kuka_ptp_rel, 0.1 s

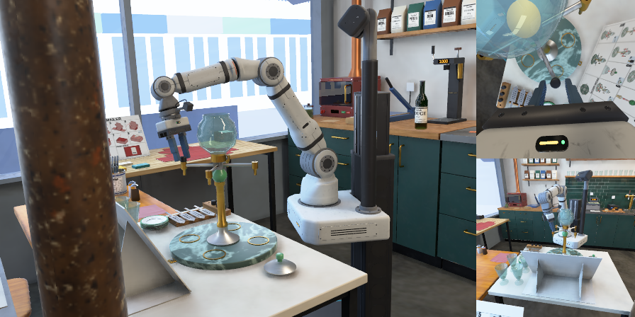R joints -17 26 76 12 87 -127, 565 206 302, -20 15 -97, 60 80 0, 38. Torso joints 399. Base. Camera 496 1560 557, -8 -98 -20, -99 9 -5

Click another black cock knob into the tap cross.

PTP_REL {A1 0.00, A2 -0.12, A3 -0.84, A4 -0.01, A5 0.92, A6 0.19}
